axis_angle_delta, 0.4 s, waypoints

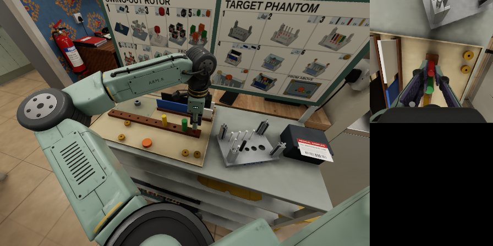R 565 -218 931, 0 0 -100, -84 55 0, 14. Base. Head -23 47. Camera 229 -31 1346, 63 -27 -73, -39 -92 0

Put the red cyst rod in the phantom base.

position: -1.2 -1.1 8.5; gripper: 0.7
base: 0.0 0.0 0.0
